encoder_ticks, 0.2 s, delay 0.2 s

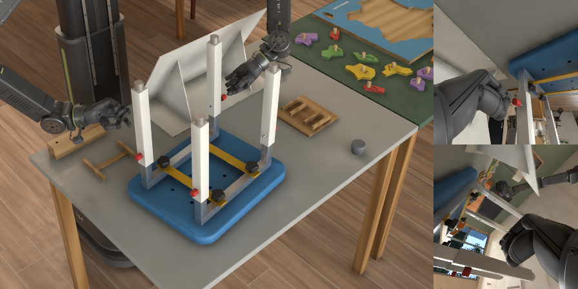R joints 26 68 -89 101 -124 -57 94, 413 -230 179, 99 14 -3, -12 96 26, 0, tips 18 37 67, 15 40 105, 5 37 63, -8 34 56, -18 33 50. L joints 69 43 -113 79 -23 50 -80, 460 94 150, 11 -99 -1, 50 4 87, 0, tips 20 -40 68, 14 -43 105, 5 -36 63, -8 -33 59, -19 -32 52. Torso joints 790. Base. Camera 1479 -907 1203, -55 51 -66, 68 74 1
2344,2823,1032,3199,639,1395,3118,0,18,37,67,15,40,105,5,37,63,-8,34,56,-18,33,50,2831,2539,765,2942,1788,2615,1136,0,20,-40,68,14,-43,105,5,-36,63,-8,-33,59,-19,-32,52,790,0,0,2048

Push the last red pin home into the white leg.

2344,2823,1032,3199,639,1395,3118,0,17,37,68,15,40,105,5,36,63,-8,33,56,-18,33,50,2829,2522,767,2941,1787,2603,1147,0,18,-37,68,14,-40,104,5,-36,63,-8,-34,55,-19,-33,50,790,0,0,2048
